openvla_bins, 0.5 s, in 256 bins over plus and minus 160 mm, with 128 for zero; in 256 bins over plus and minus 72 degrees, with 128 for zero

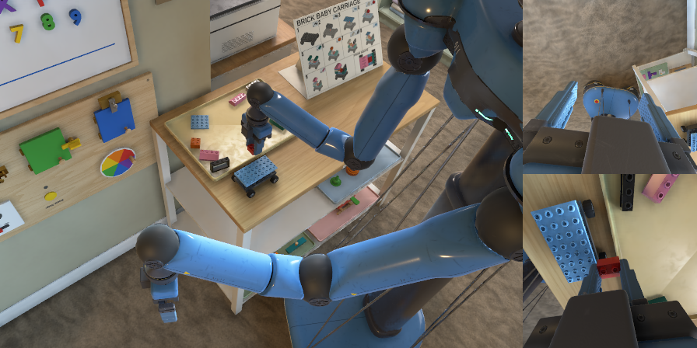R -23 -88 1398, -9 60 80, -60 -67 44, 31. L -201 261 945, -8 60 79, -15 -79 59, 94. Base. Camera 1155, 8 -60 -79

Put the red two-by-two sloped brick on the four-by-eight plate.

145 163 110 128 126 125 0 128 128 128 128 128 128 255 128 128 128
